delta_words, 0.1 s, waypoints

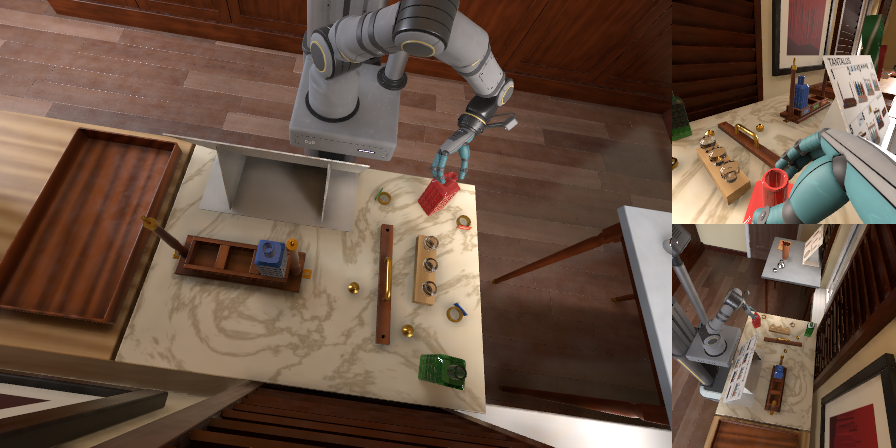R 339 651 411, 16 74 -65, -97 -1 -25, 41, tips 12 10 105, 18 64 106, 4 63 105. Base. Camera 802, 7 92 39, 100 -8 0

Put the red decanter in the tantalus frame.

R right 1 down 1 near 1 tipaway 1 close 8t500503500i500494500m500495500 B501500500
